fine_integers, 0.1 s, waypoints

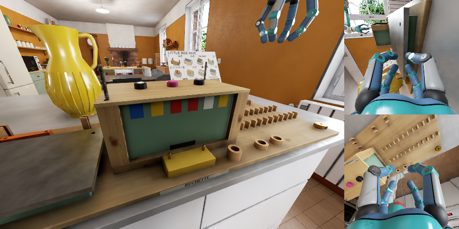R 431 -383 261, 0 -1 -100, -95 -30 0, 40, tips 0 -26 123, 27 0 123, 0 27 123, -27 0 123. L 387 382 55, 5 -96 -27, -71 16 -69, 27, tips 0 21 123, 20 0 123, 0 -20 123, -20 0 123. Base. Head -17 24. Camera 165 -27 209, 87 -27 -41, -30 -96 0
43067,-38320,26059,25287,-18601,88,3982,0,-2636,12321,2657,0,12266,0,2686,12309,-2657,0,12278,38675,38151,5514,8975,-20273,15644,2713,0,2056,12332,2013,0,12328,0,-1998,12349,-2025,0,12327,0,0,0,-3000,4194

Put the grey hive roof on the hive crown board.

42978,-38266,26015,25321,-18707,124,4069,0,-2626,12321,2690,0,12264,0,2716,12299,-2667,0,12273,38646,38176,5222,8976,-20296,15619,2712,0,2058,12328,2024,0,12325,0,-2007,12345,-2035,0,12324,-14,-7,13,-2980,4189
